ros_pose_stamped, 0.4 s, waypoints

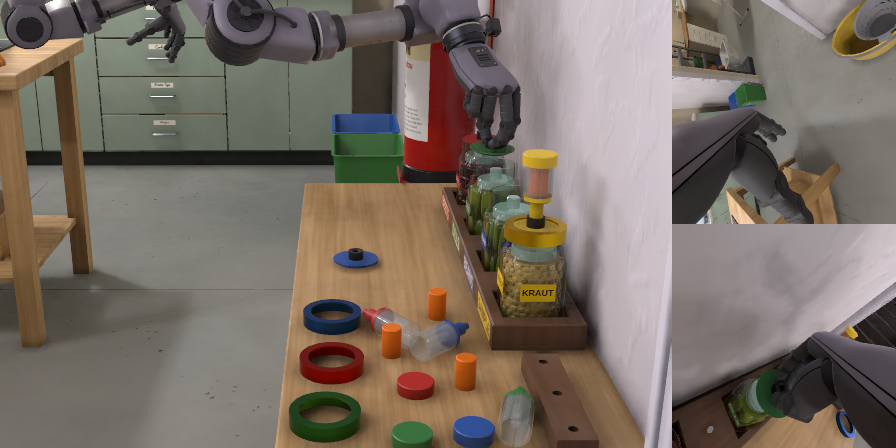R 468 -612 172, 0 1 -100, 3 -100 -1, 12, tips 15 33 123, 22 61 125, 5 60 125, -12 43 56, -28 40 50. L 275 436 180, -48 48 -73, -88 -29 39, 96, tips 15 12 123, 26 -105 124, 5 -106 125, -16 -106 122, -40 -102 103. Base. Camera -376 -1706 507, 44 84 -33, 88 -47 0
right_pose: {position: {x: 0.4676, y: -0.6125, z: 0.1718}, orientation: {x: -1.000, y: -0.015, z: 0.001, w: 0.003}}
right_gripper: {position: 0.0122}
right_thumb: {thumb_x: 0.0149, thumb_y: 0.0333, thumb_z: 0.1233}
right_index: {index_x: 0.0217, index_y: 0.0608, index_z: 0.1247}
right_middle: {middle_x: 0.0050, middle_y: 0.0603, middle_z: 0.1248}
right_ring: {ring_x: -0.0118, ring_y: 0.0427, ring_z: 0.0556}
right_little: {little_x: -0.0277, little_y: 0.0401, little_z: 0.0505}
left_pose: {position: {x: 0.2748, y: 0.4361, z: 0.1800}, orientation: {x: -0.716, y: 0.596, z: 0.363, w: 0.031}}
left_gripper: {position: 0.0960}
left_thumb: {thumb_x: 0.0150, thumb_y: 0.0120, thumb_z: 0.1231}
left_index: {index_x: 0.0259, index_y: -0.1054, index_z: 0.1244}
left_middle: {middle_x: 0.0050, middle_y: -0.1062, middle_z: 0.1253}
left_ring: {ring_x: -0.0161, ring_y: -0.1064, ring_z: 0.1217}
left_little: {little_x: -0.0397, little_y: -0.1020, little_z: 0.1032}
base: {forward: 0.0000, left: 0.0000, turn_left: 0.000}

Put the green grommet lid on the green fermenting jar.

right_pose: {position: {x: 0.4729, y: -0.6161, z: 0.1658}, orientation: {x: -1.000, y: -0.015, z: -0.001, w: -0.001}}
right_gripper: {position: 0.0000}
right_thumb: {thumb_x: 0.0181, thumb_y: 0.0586, thumb_z: 0.1129}
right_index: {index_x: 0.0207, index_y: 0.0486, index_z: 0.1204}
right_middle: {middle_x: 0.0050, middle_y: 0.0453, middle_z: 0.1178}
right_ring: {ring_x: -0.0116, ring_y: 0.0421, ring_z: 0.0561}
right_little: {little_x: -0.0273, little_y: 0.0393, little_z: 0.0512}
left_pose: {position: {x: 0.2742, y: 0.4363, z: 0.1800}, orientation: {x: -0.716, y: 0.596, z: 0.363, w: 0.030}}
base: {forward: -0.0001, left: -0.0001, turn_left: 0.000}
